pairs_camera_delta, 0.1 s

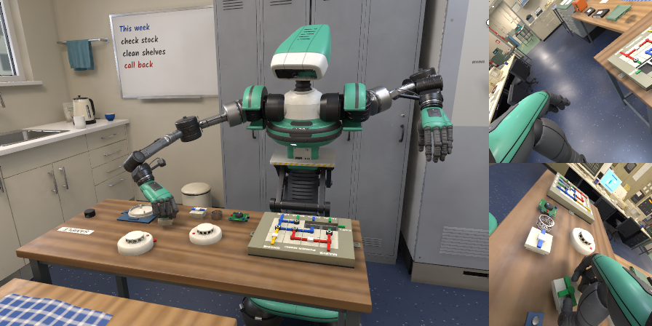R -269 190 1073, 6 97 25, 82 9 -56, 18, tips 17 24 106, 17 70 108, 6 44 74, -9 40 66, -21 39 60. L 553 -32 958, 4 96 27, 27 -27 92, 96, tips 15 12 123, 21 -106 124, 4 -106 125, -13 -107 122, -28 -104 102. Base. Camera 1287, -3 -96 -28

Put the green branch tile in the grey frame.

R: position x=+0 y=+3 z=+1 rotation rx=+0.0 ry=+0.0 rz=-0.1 grip=-1 thumb thumb_x=+1 thumb_y=+2 thumb_z=+1 index index_x=+1 index_y=-3 index_z=+0 middle middle_x=+0 middle_y=+0 middle_z=+0 ring ring_x=+0 ring_y=+0 ring_z=+0 little little_x=+0 little_y=+0 little_z=+0 | L: position x=+0 y=+0 z=+0
